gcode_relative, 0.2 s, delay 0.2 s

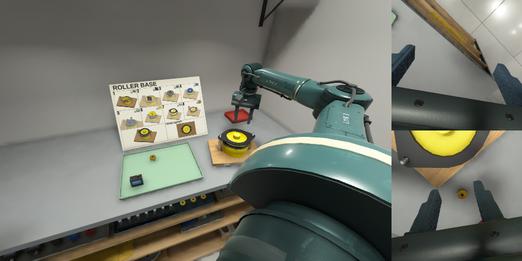R 340 -657 130, 0 -2 -100, 95 31 0, 46. L 442 99 324, 0 0 -100, 0 100 0, 110. Base. Head -48 35. Camera 88 -65 495, 55 -61 -57, -74 -67 0

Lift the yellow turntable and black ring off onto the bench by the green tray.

T1 G91 G1 X-7.5 Y24.4 Z-3.6 A0.0 B-0.1 C-0.3 S46.2
